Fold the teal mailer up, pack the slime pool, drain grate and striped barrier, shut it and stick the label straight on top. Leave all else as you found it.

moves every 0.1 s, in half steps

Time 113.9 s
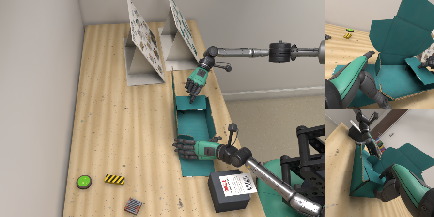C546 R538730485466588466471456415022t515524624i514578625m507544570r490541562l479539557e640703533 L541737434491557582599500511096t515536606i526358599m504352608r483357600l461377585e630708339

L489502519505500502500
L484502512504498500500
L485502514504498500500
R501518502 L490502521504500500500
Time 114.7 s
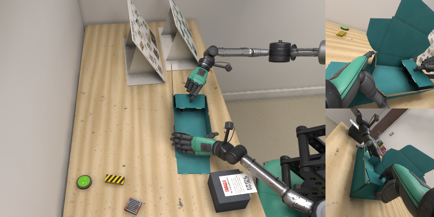C546 R537730486466588467470457415025t513520624i514576625m507544570r490541562l479539557e640703534 L539736441492551585599500510096t512536606i526358599m504352608r483357600l461377585e628711343

hold
hold
hold
L496502504500498500500
hold
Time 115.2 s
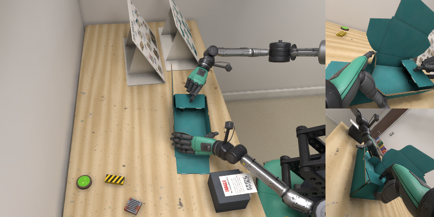C546 R537730486466588467470457415025t513520624i514576625m507544570r490541562l479539557e640703534 L538736441491551585599500510096t512536606i526358599m504352608r483357600l461377585e628711343

hold
hold
hold
hold
Rt505506500i501491500
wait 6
Rt506506499
hold
hold
hold
hold
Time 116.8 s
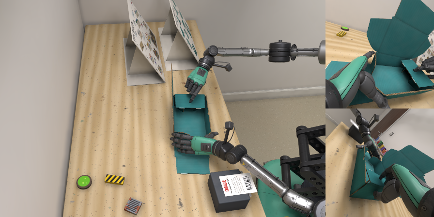C546 R537730486466588467471457415025t513520624i514576626m507544570r490541562l479539557e640703534 L538736441491551585599500510096t512536606i526358599m504352608r483357600l461377585e628711343

hold
hold
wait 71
L491502500
L485502496
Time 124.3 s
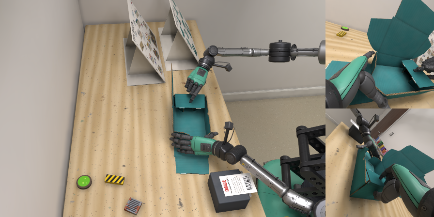C546 R537730487466588467471457415025t514520624i514576626m507544570r490541562l479539557e640703534 L538737441491551586599500510096t513536606i526358599m504352608r483357600l461377585e628711343

L479504495
L481504494
L487504500499504498500
L494502505500508500500
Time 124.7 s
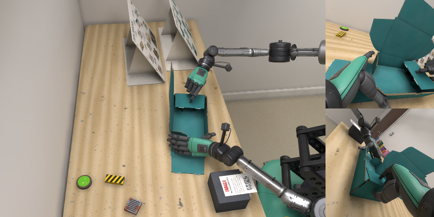C546 R538730486466588467470457415025t515520624i513576626m507544570r490541562l479539557e640703534 L535737440493551586600500508096t514536606i526358599m504352608r483357600l461377585e626710344

L495502507500510500500
L497502508500510500500
L497502508499512498500
L497502508499510498500
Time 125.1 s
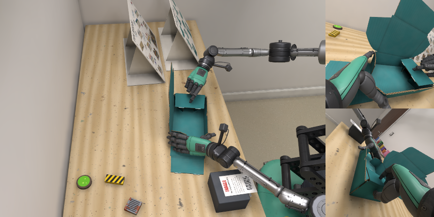C546 R538730486466588467470457415025t515520624i513576626m507544570r490541562l479539557e640703534 L536737441500551586600500500096t514536606i526358598m504352608r483357600l461377585e624707344

L496502506498506501500
Li501502502
Li502503504
Rt503505500 Li503504505
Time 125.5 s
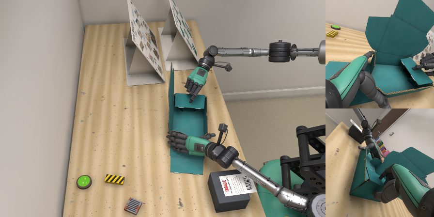C546 R537730486466588467470457415025t515520624i513576626m507544570r490541562l479539557e640703534 L535737441501551586600500499096t514536606i526357598m504352608r483357600l461377585e623706344

Li503506506
Li504503503
hold
hold
hold
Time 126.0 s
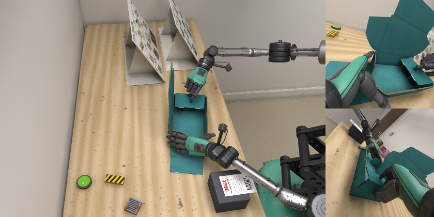C546 R537730486466588467470457415025t515520624i513576626m507544570r490541562l479539557e640703534 L535737441501551586600500499096t515536606i527358599m504352608r483357600l461377585e623706344

L498500505500502500500
hold
hold
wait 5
Rt502506499i502491498
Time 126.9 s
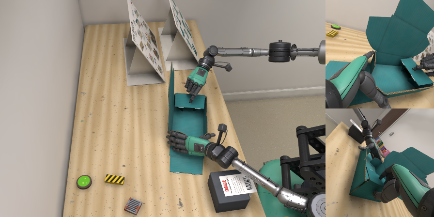C546 R537730486466588467470457415025t515520624i514576625m507544570r490541562l479539557e640703534 L535737441501551586600500499096t515536606i527358599m504352608r483357600l461377585e623706344

hold
L499500503498502501500
L497502490490510503500
L492504475483518502500
L489506465479522504500i498501500
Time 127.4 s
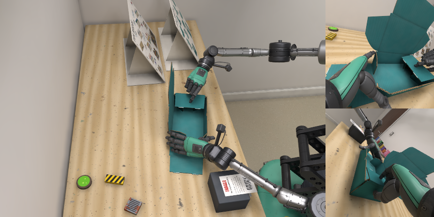C546 R537730487466588467470457415025t515520624i514577625m507544570r490541562l479539557e640703534 L534738438507558581600501491096t515536606i529360601m504352608r483357600l461377585e622705344

L491506464479522504500i495499498e490484503
L487504473486520503500i496499498
L481502485494516501500i500499499
L483506493497512499500
